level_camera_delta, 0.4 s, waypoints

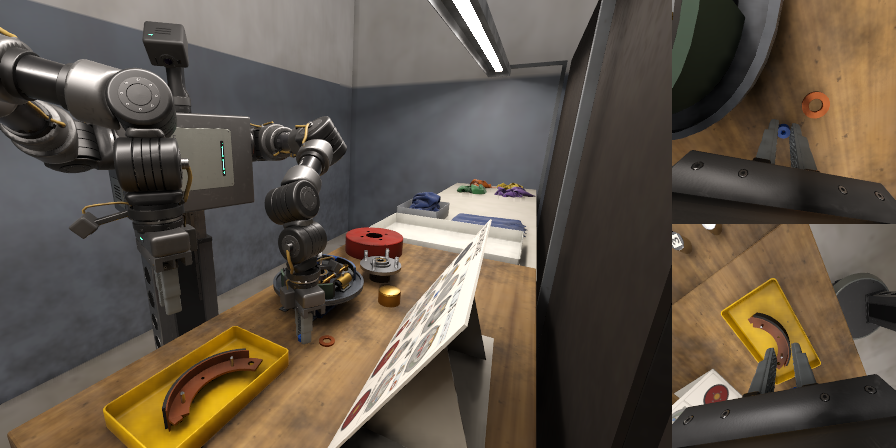R -252 252 438, 0 100 0, -67 0 74, 22. L -62 412 587, 0 100 0, 48 0 -88, 17. Base. Camera 425, 0 27 96, 100 -2 0

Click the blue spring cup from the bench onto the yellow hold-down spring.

L499452504501498499483 B500500500
